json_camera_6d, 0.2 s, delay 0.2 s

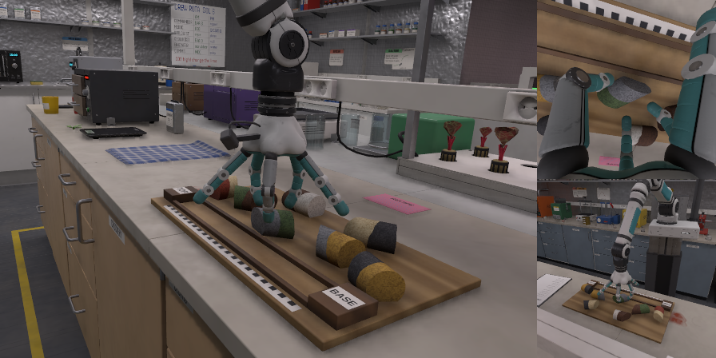R 6 43 701, -4 97 25, 13 -24 96, 71, tips 0 -43 147, 113 -37 129, 25 35 146, -26 35 146, -113 -37 129. Camera 275, 4 -97 -25
{"arm": {"position": [0.006, 0.043, 0.701], "rotation": [-0.991, -0.075, 0.112, 0.127, -0.241, 0.962], "gripper": 0.071, "thumb": [0.000, -0.043, 0.147], "index": [0.113, -0.037, 0.129], "middle": [0.025, 0.035, 0.146], "ring": [-0.026, 0.035, 0.146], "little": [-0.113, -0.037, 0.129]}}

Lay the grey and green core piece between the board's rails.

{"arm": {"position": [0.006, 0.064, 0.706], "rotation": [-0.991, -0.074, 0.112, 0.127, -0.242, 0.962], "gripper": 0.058, "thumb": [0.000, -0.034, 0.147], "index": [0.113, -0.037, 0.129], "middle": [0.021, 0.029, 0.146], "ring": [-0.023, 0.032, 0.146], "little": [-0.113, -0.037, 0.129]}}
